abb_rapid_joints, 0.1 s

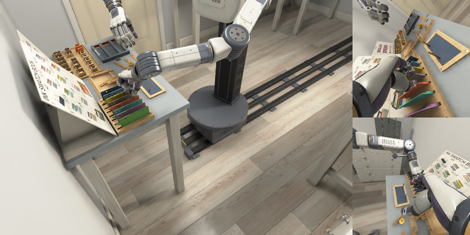R joints 90 51 -88 102 111 -43 6, 548 -85 986, -17 42 -89, 72 67 17, 76, tips 15 1 124, 21 92 125, 4 93 125, -12 93 122, -28 95 107. L joints 72 16 -62 46 102 -70 -89, 705 56 863, 28 -16 -95, 22 97 -10, 12, tips 15 -33 125, 24 -60 126, 6 -61 126, -10 -40 66, -22 -39 59. Torso joints 622. Base. Camera 1072 717 1467, -46 -51 -72, -69 72 -6
T_ROB_R: MoveAbsJ [89.9,51.5,-87.5,102.0,110.7,-43.1,5.7], vmax, fine, tool0;
T_ROB_R: g_MoveTo 75.7;
T_ROB_R: Set_thumb [15.2,1.5,124.3];
T_ROB_R: Set_index [20.9,91.7,125.2];
T_ROB_R: Set_middle [4.0,92.7,125.3];
T_ROB_R: Set_ring [-12.4,92.9,121.7];
T_ROB_R: Set_little [-28.0,95.0,107.0];
T_ROB_L: MoveAbsJ [72.2,16.2,-61.7,45.9,101.9,-70.5,-89.2], vmax, fine, tool0;
T_ROB_L: g_MoveTo 12.0;
T_ROB_L: Set_thumb [15.3,-33.3,124.6];
T_ROB_L: Set_index [24.0,-59.9,125.7];
T_ROB_L: Set_middle [5.8,-60.7,125.6];
T_ROB_L: Set_ring [-10.2,-40.3,66.5];
T_ROB_L: Set_little [-21.7,-38.7,59.3];
Set_torso [622.2];
Set_base [0.0,0.0,0.0];

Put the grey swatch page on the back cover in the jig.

T_ROB_R: g_MoveTo 74.1;
T_ROB_R: Set_thumb [15.1,2.1,124.2];
T_ROB_R: Set_index [21.0,91.6,125.1];
T_ROB_R: Set_middle [4.0,91.8,125.3];
T_ROB_R: Set_ring [-12.5,92.9,121.8];
T_ROB_R: Set_little [-27.2,93.2,107.5];
T_ROB_L: MoveAbsJ [72.2,16.1,-61.7,45.8,101.8,-70.4,-89.3], vmax, fine, tool0;
T_ROB_L: g_MoveTo 11.9;
T_ROB_L: Set_thumb [15.1,-33.4,124.6];
T_ROB_L: Set_index [24.0,-59.8,125.7];
T_ROB_L: Set_middle [5.9,-61.3,125.6];
T_ROB_L: Set_ring [-10.3,-40.4,66.3];
T_ROB_L: Set_little [-21.5,-38.7,59.2];
Set_base [-0.2,0.1,0.0];
